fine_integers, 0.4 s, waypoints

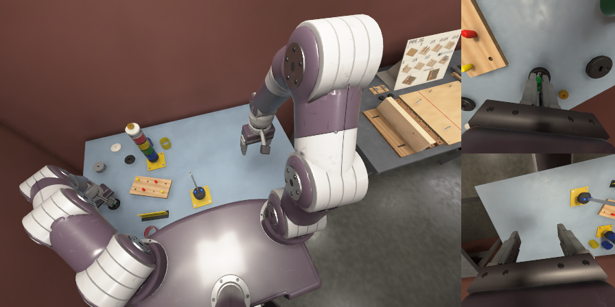R 330 -213 393, 0 0 -100, 0 100 0, 76. L 425 452 64, 0 -1 -100, -59 81 -1, 12. Base. Camera 6 -17 995, 47 -15 -87, -30 -95 0
32996,-21278,39256,53,31368,-48,7563,42530,45209,6415,9792,-29808,169,1164,0,0,0

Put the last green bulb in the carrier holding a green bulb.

32998,-21327,39234,50,31375,-48,7563,42495,45760,6075,9792,-29838,88,0,16,-84,-9
